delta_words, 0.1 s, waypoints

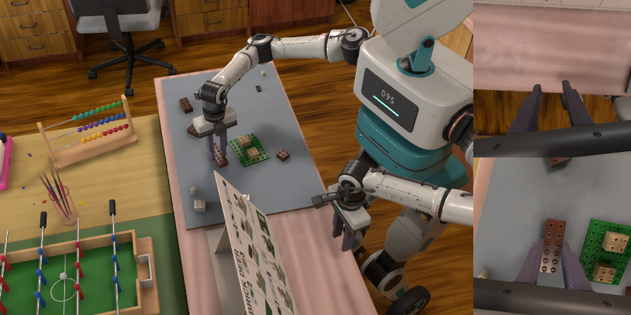R -104 1250 1180, 0 100 0, 90 0 45, 30. L 239 1185 792, 0 100 0, -39 0 92, 37. Base. Camera 2112, -2 73 68, 100 3 0

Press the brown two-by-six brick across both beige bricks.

R right 82 up 32 away 32 tipaway 0 close 10 L right 0 tipaway 0 B500500500
